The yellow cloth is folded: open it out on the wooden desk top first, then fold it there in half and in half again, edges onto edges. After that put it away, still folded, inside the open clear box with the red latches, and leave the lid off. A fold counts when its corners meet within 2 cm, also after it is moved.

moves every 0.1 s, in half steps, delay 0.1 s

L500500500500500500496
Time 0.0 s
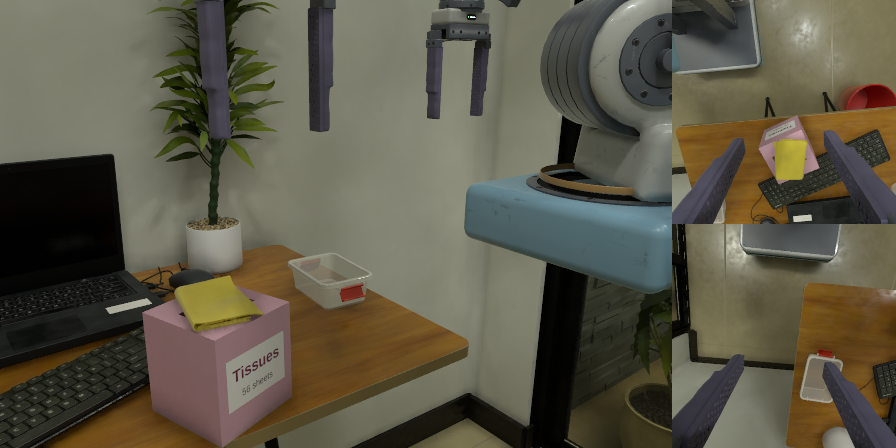C516 R543518459500600500418500443080e603423429 L486513363500600500418500443080e551416362

L499508504500492500500
L496518513500482500490
L493536525500464500500
L489550538500450500491
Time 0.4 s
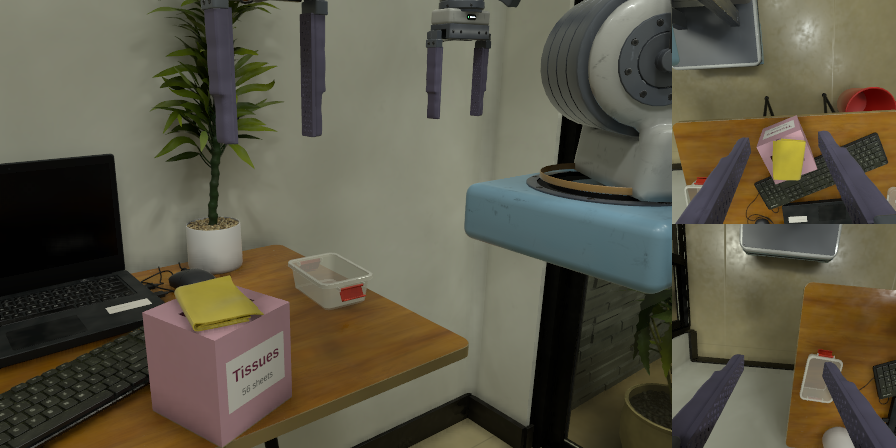C516 R543518459500600500418500443080e603423429 L485516365500600500424500436069e549417362

L486562546500438500500
L484570550500430500492
L484572550500426500500
L483574553500426500491
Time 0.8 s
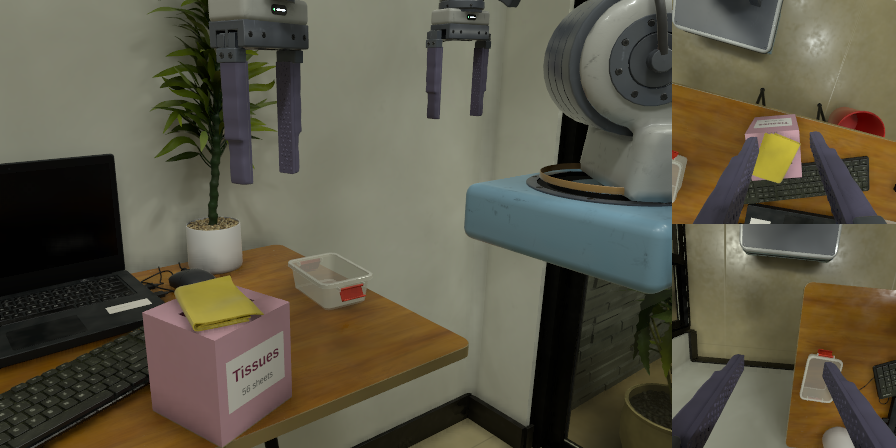C516 R543518459500600500418500443080e603423429 L483527373500600500452500412052e540418364

L483574553500426502500
L485574552500426502492
L485574552502426502500
L485572552502424500493
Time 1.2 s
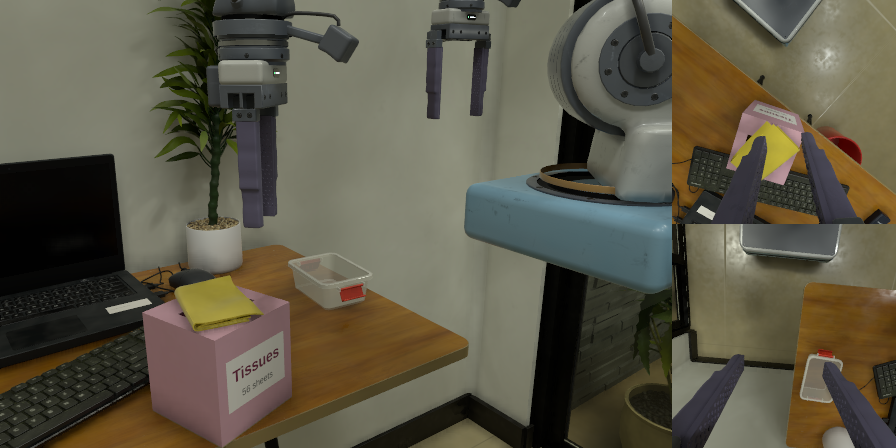C516 R543518459500600500418500443080e603423429 L480539381500600499493499400035e528421369

L483572551502426500500
L484568548500430500496
L487560542500440502500
L490546534500452502500
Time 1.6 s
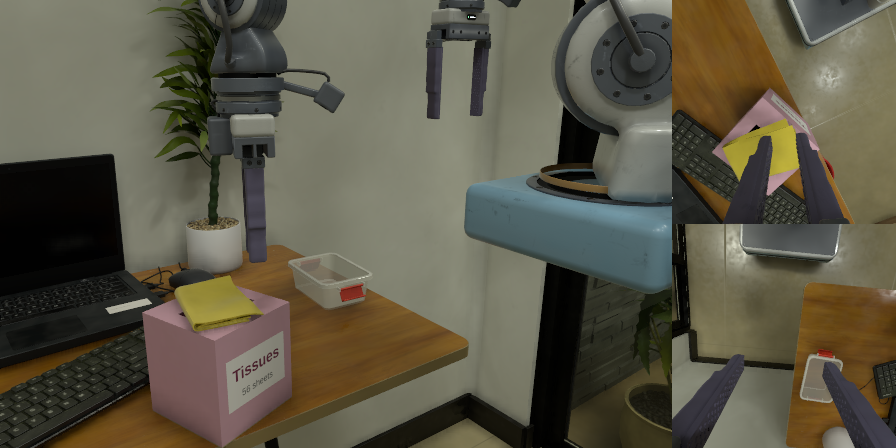C516 R543518459500600500418500443080e603423429 L477550390500600500532500405024e517427375

L493530523500468502500
L496516513500482500500
hold
hold
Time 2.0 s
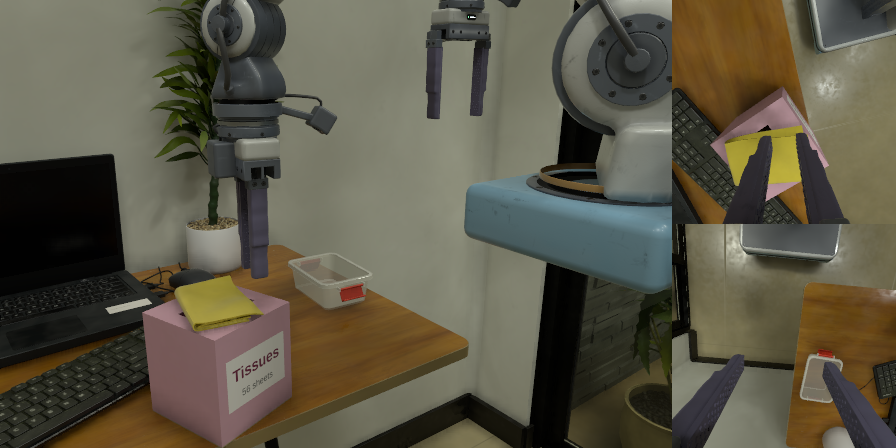C516 R543518459500600500418500443080e603423429 L476554392500600500545500411024e514430378

hold
L500502500
L502514498
L502530498500498500500
L502540498
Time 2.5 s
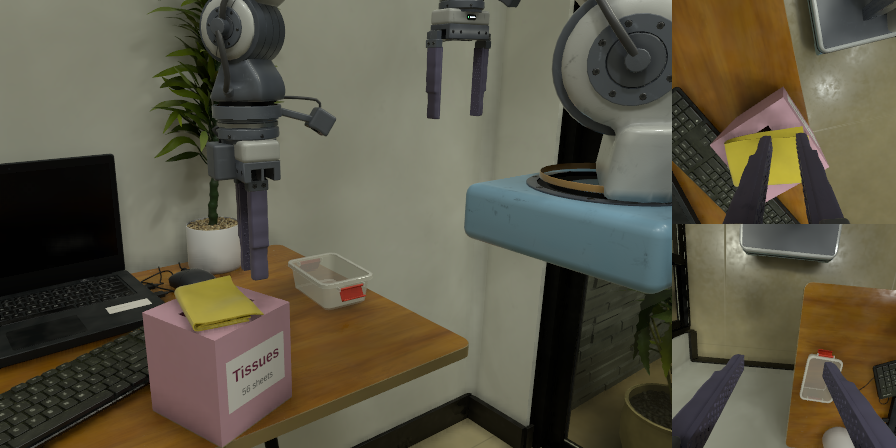C516 R543518459500600500418500443080e603423429 L476556392500600500546500411024e513431378

L500544498
L500542500
L500536500
L500524500
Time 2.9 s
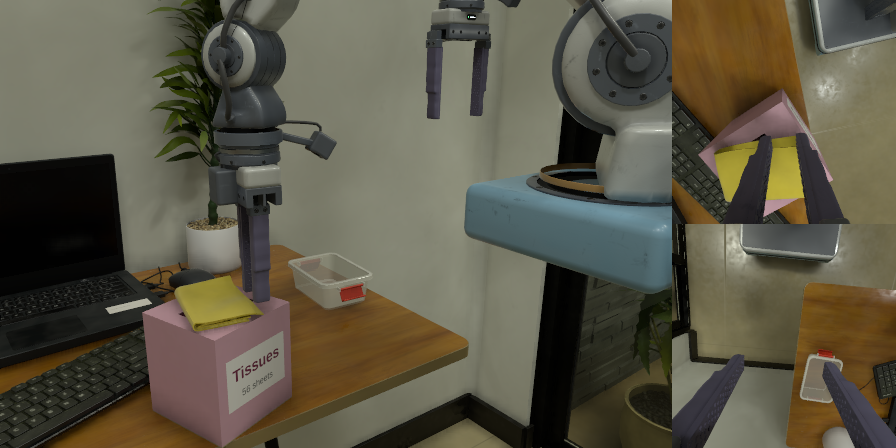C516 R543518459500600500418500443080e603423429 L476563392500600500546500411024e508434380

hold
hold
hold
L500504500502500500490
L500502500502500500490
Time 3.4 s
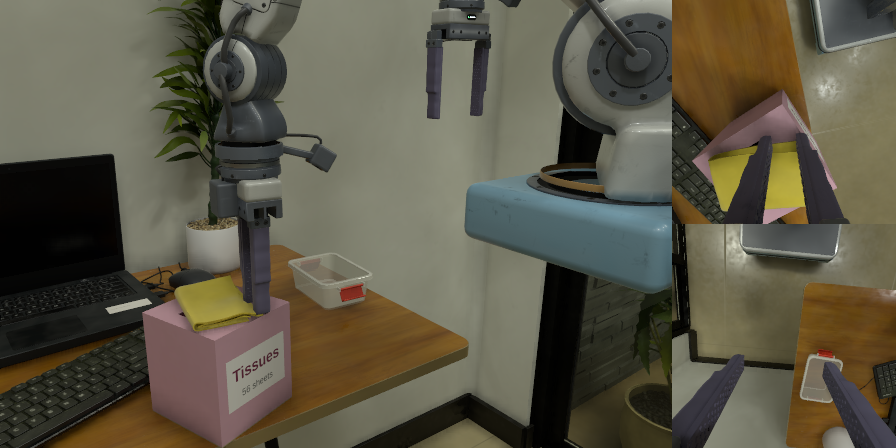C516 R544518459500600500418500443080e603423429 L476564392500600500546500411024e507435381

hold
L502502500500498500504
hold
hold
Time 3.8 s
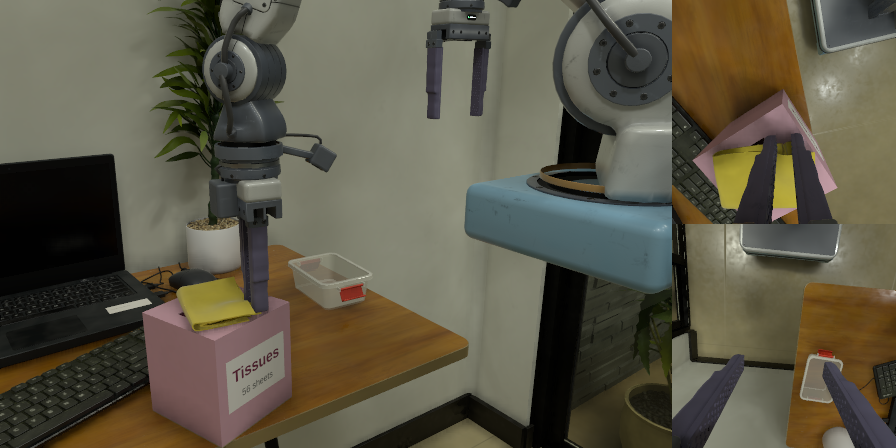C516 R543518459500600500418500443080e603423429 L476564392500600500547500412018e507435380

hold
hold
L500502500500500500491
L500502500500500500491
hold
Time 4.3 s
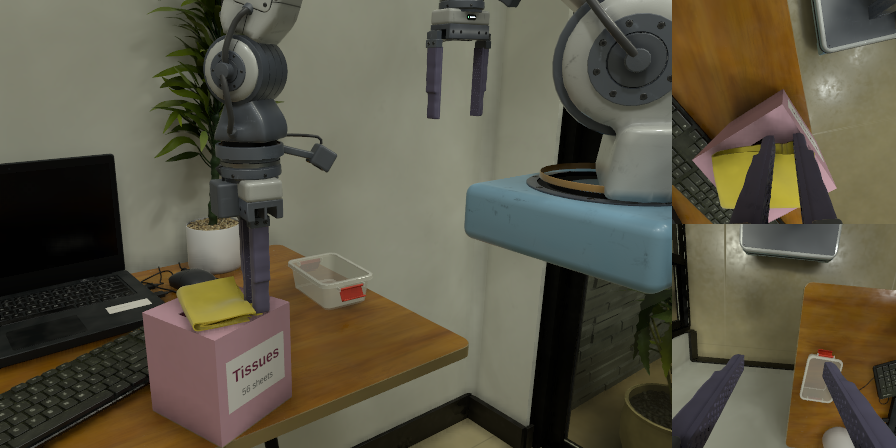C516 R543518459500600500418500443080e603423429 L476564392500600500547500412008e507435380

L500502500500500500504
hold
hold
L500502500500500500494
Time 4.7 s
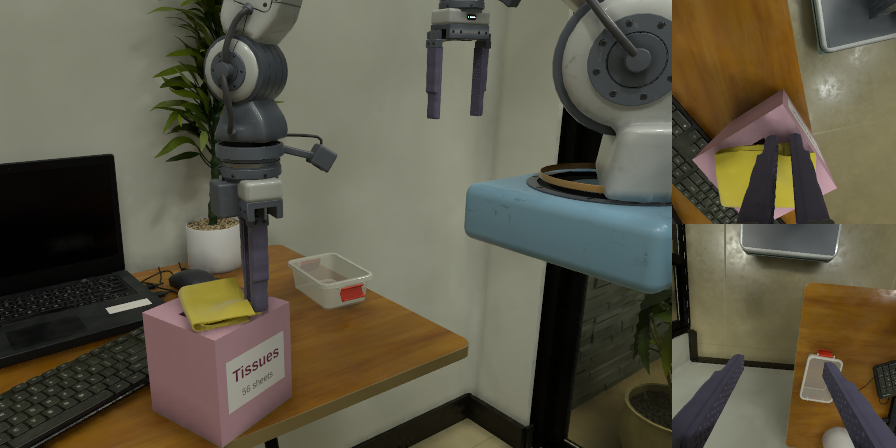C516 R543518459500600500418500443080e603423429 L476564392500600500547500412012e507435380

L500502500500500500494
hold
L500502500500500498505
L500502500500500498495
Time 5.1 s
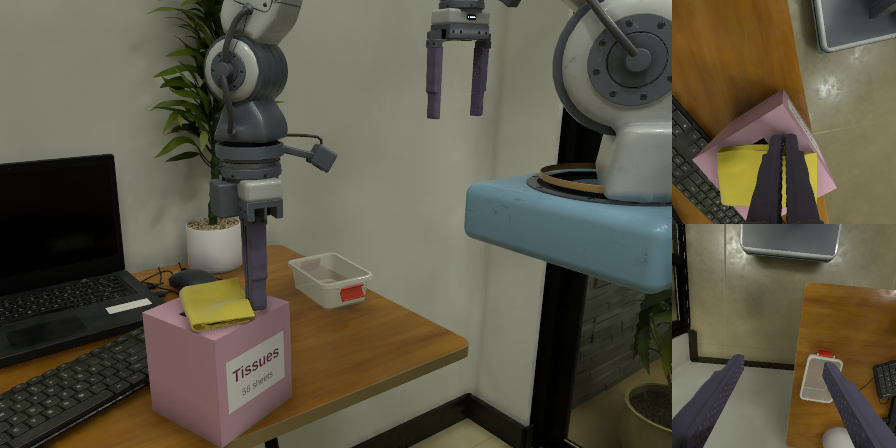C516 R543518459500600500418500443080e603423429 L476564392500600500547500412006e507435380

hold
L502502500500500500500
hold
hold
hold
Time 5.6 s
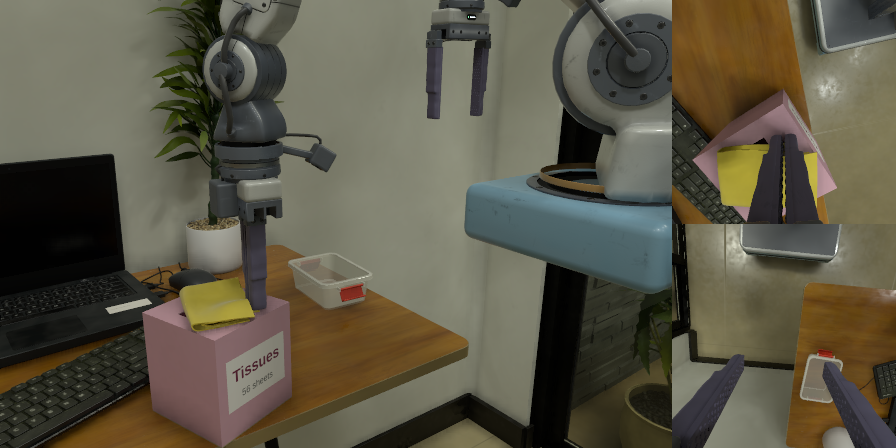C516 R543518459500600500418500443080e603423429 L476564392500600500547500412002e507435380

R490510499501490510500 L502482502
R479518497505480520495 L503458504
R471528496506472527500 L501424506
R467530494506468531497 L501396510
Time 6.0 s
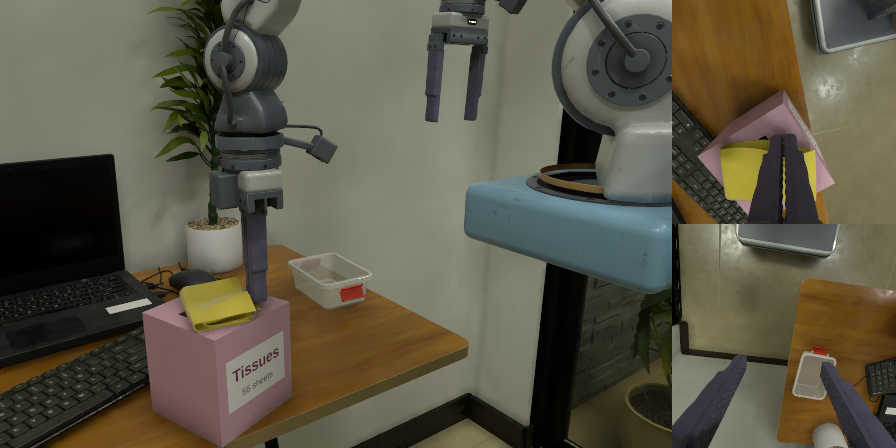C516 R541521459492600501423494436075e604422429 L477559393500600500547500412002e511432379

R465532495506466533500 L502376512
R465532495506466533497 L504366514
R465532495506466533500 L504366518500506500500
R465532493506466533497 L505372524500514500500
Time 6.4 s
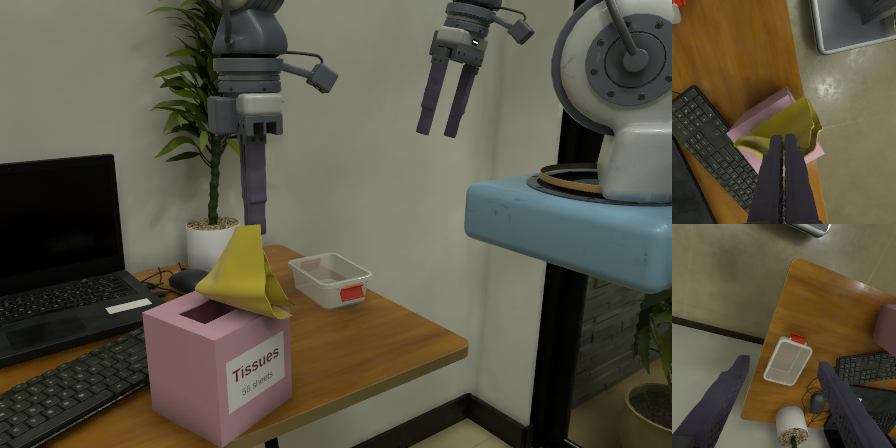C516 R535526458473596500440483422069e605422429 L477538395499600500546500411002e526423374

R465530493506466533500 L508394533500526498500
R465530495506466533497 L511420539500536498500
R467530494506466533500 L510448543500542498500
R469530494508466533497 L510468543500544500500
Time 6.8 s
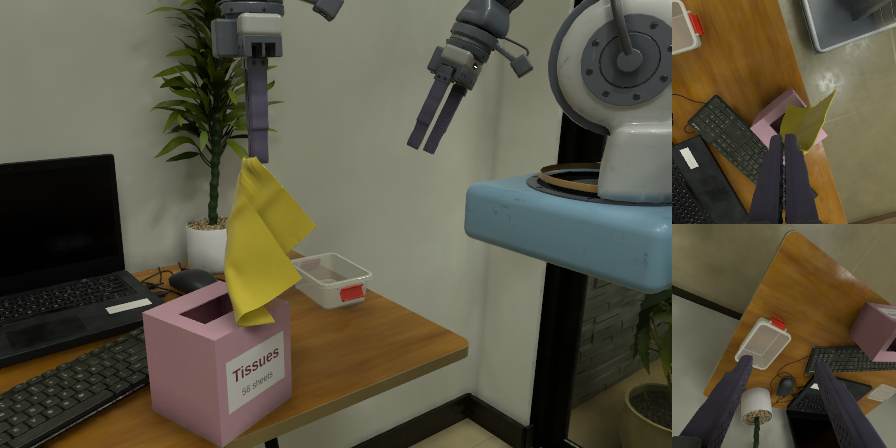C516 R529531456455589496460476412063e603423432 L478523401500600500530500405002e534420373

R469528494508466533500 L508480545500546500500
R467528494508466533497 L510486545500548500500
R465528493507466535500 L510490545500550500500
R465528493507466535497 L510492543500550500500
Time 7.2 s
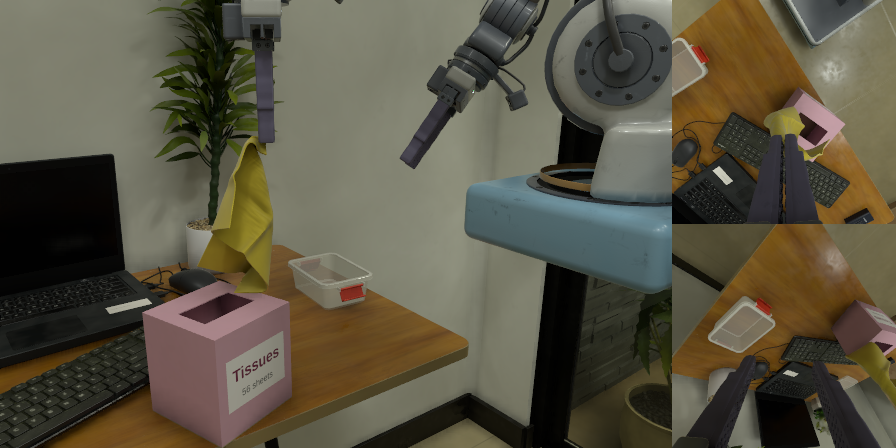C516 R524536455441580489482473405057e598427437 L480520408500600500504500400002e534420375

R465526493509466537500 L510492545502550500500
R465526495509466537497 L510492545502548500500
R467526492509466535500 L508492545500548500500
R469526492509466535497 L508492545500548500500
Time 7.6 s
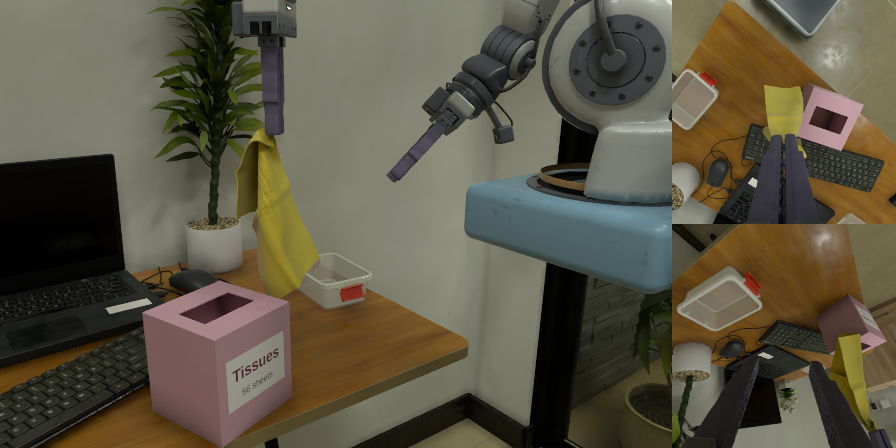C516 R518541453429568479506476403051e591434445 L481519416500600500476500403002e534421377

R470526490509466535500 L508492543500548500500
R470528490507466535497 L510492543500548500500
R470528490507466535500 L510492545500550500500
R470528488506464533497 L510492545500550500500
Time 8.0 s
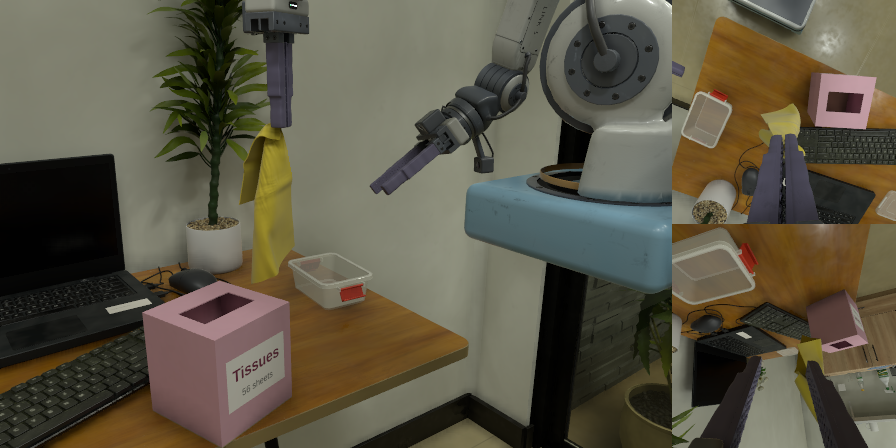C516 R513546451423554467529483406045e585444454 L482517423500600500450500413002e533422380

R472528488506464533500 L510492545500550500500
R474528487506466533500 L510492543500548500500
R476526487506468531500 L510492545500548500500
R480524488506472527500 L510492543500548500500
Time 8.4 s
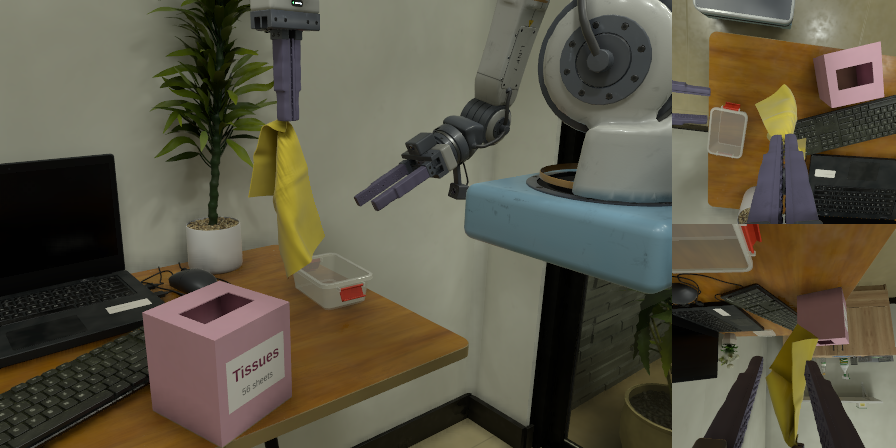C516 R509550449422540453549494413042e579456461 L484516430500600500428500431002e532423384

R487516492503480520500 L507492541502546500500
R494510497502490512497 L507494537502540500500
L505494526500528500500
hold
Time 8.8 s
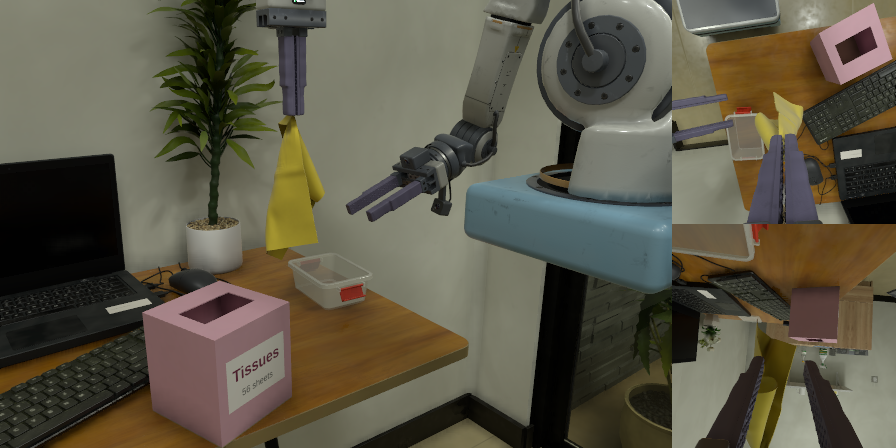C516 R507552448423534446557500418039e577462464 L485515437500600500414500450002e532424387

R500500500500500500500
L500500502
hold
hold
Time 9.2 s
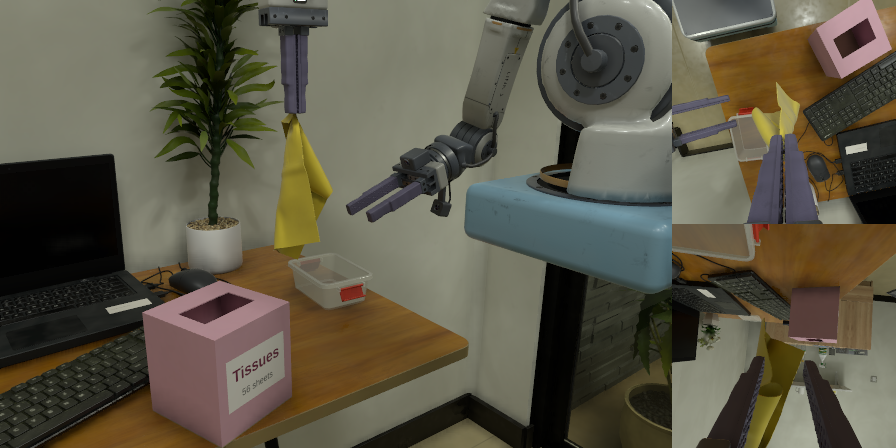C516 R507552448423534446557500418039e577463464 L485515437500600500412500452002e532424387

hold
hold
hold
hold
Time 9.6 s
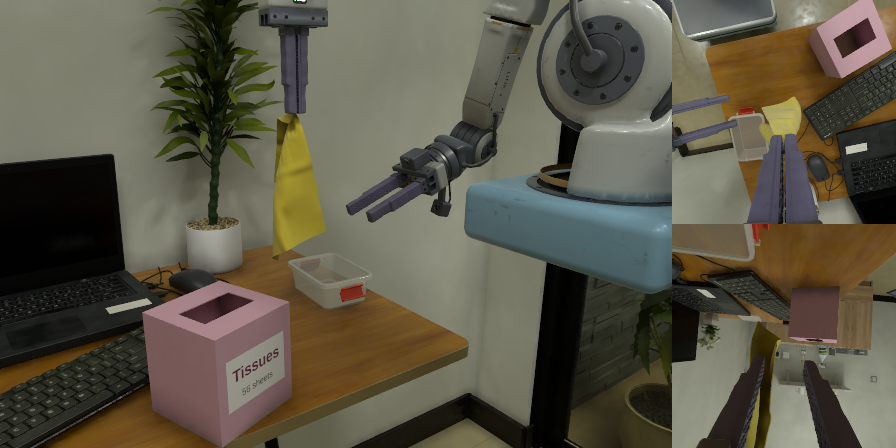C516 R507552448423534446557500418039e577463464 L485515437500600500413500452002e532424387

hold
hold
hold
hold
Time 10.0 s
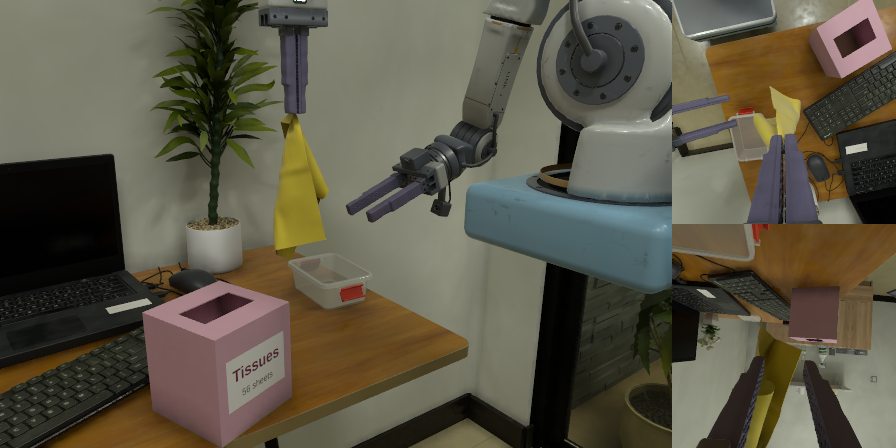C516 R507552448423534446557500418039e577463464 L485515437500600500413500452002e532424387

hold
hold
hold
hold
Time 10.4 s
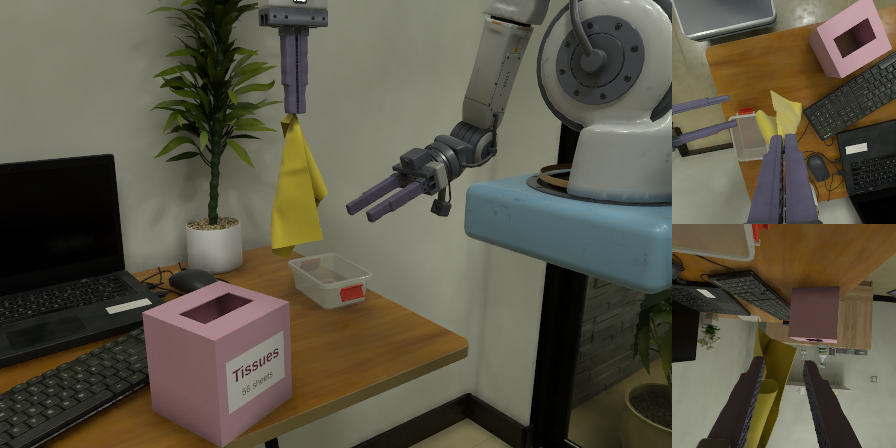C516 R507552448423534446557500418039e577463464 L485515437500600500413500452002e532424387

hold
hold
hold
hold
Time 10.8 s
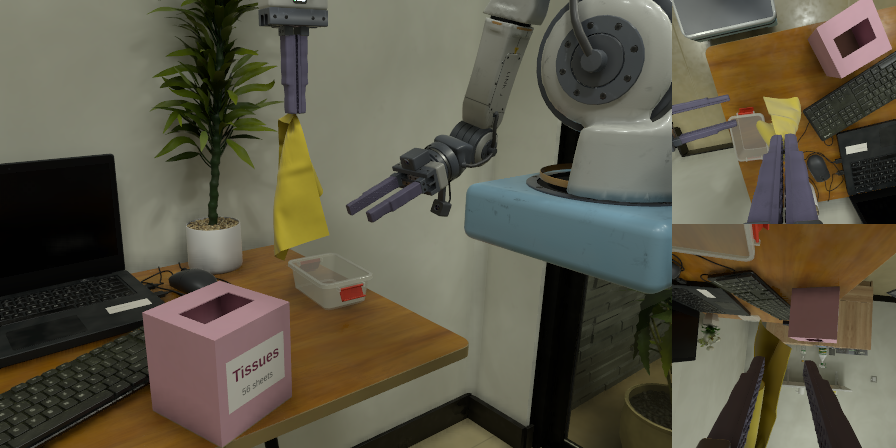C516 R507552448423534446557500418039e577463464 L485515437500600500413500452002e532424387

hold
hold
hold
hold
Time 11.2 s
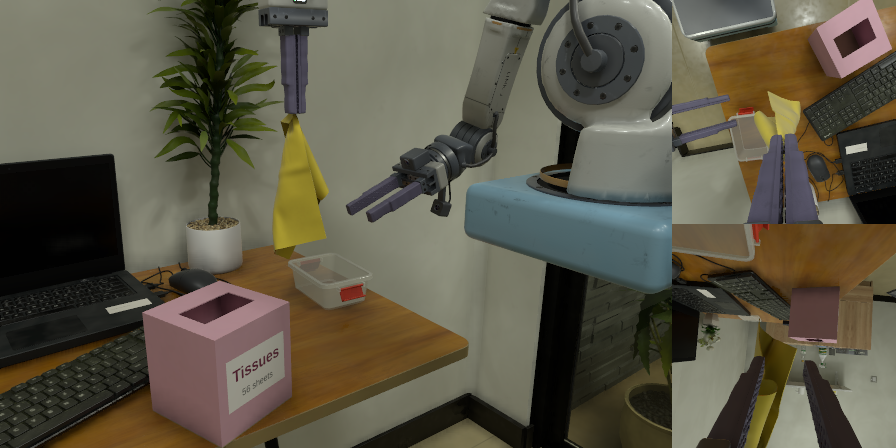C516 R507552448423534446557500418039e577463464 L485515437500600500413500452002e532424387

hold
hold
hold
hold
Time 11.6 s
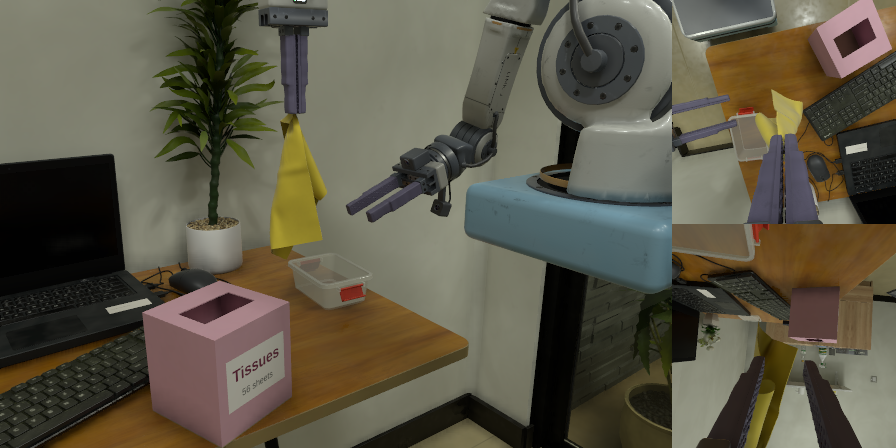C516 R507552448423534446557500418039e577463464 L485515437500600500413500452002e532424387

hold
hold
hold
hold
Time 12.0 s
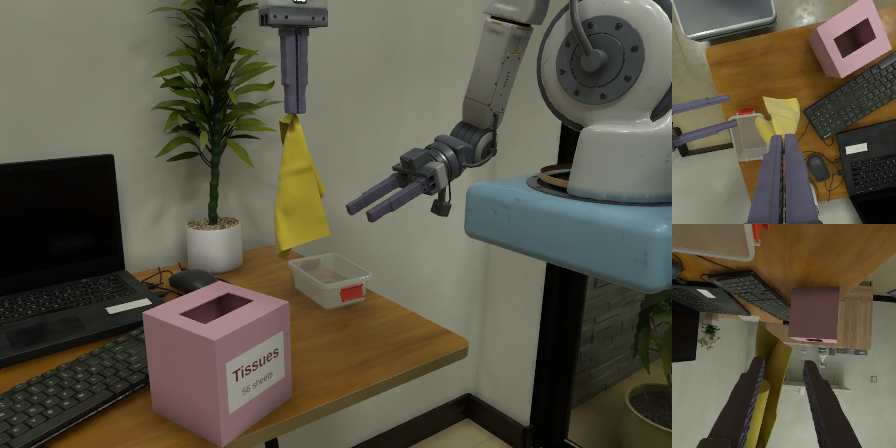C516 R507552448423534446557500418039e577463464 L485515437500600500413500452002e532424387

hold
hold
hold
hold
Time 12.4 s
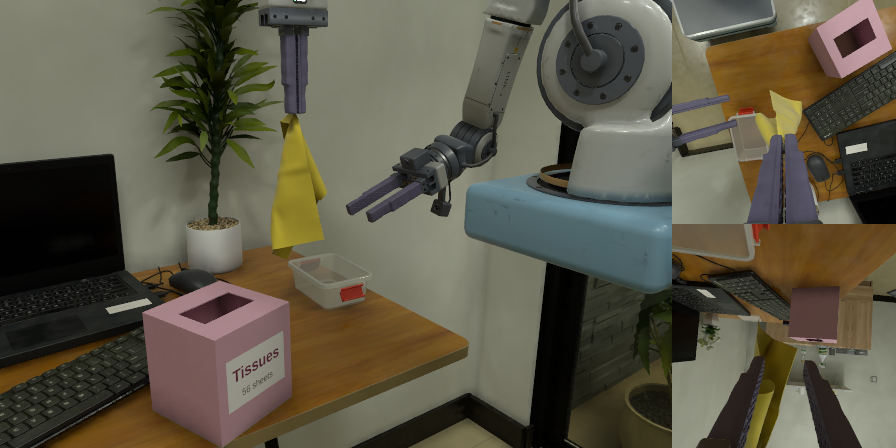C516 R507552448423534446557500418039e577463464 L485515437500600500413500452002e532424387

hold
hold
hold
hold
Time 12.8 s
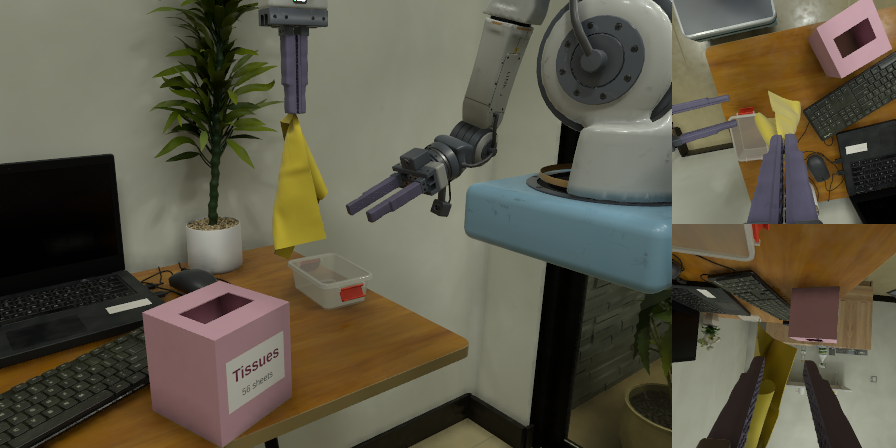C516 R507552448423534446557500418039e577463464 L485515437500600500413500452002e532424387

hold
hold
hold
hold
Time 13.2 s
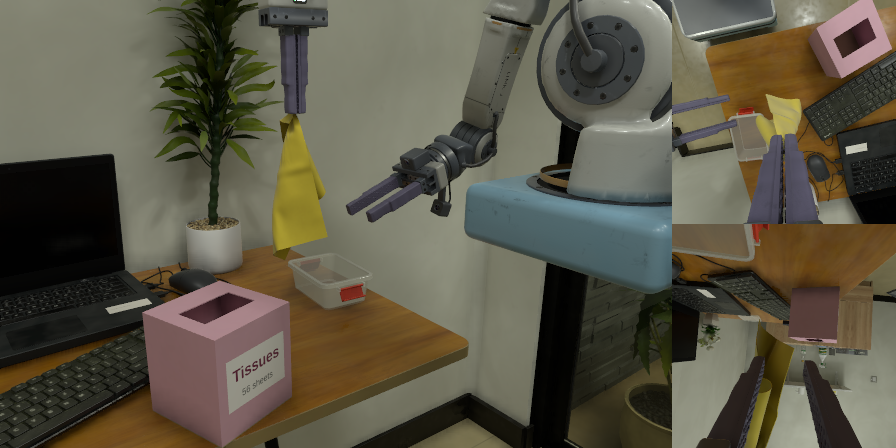C516 R507552448423534446557500418039e577463464 L485515437500600500413500452002e532424387

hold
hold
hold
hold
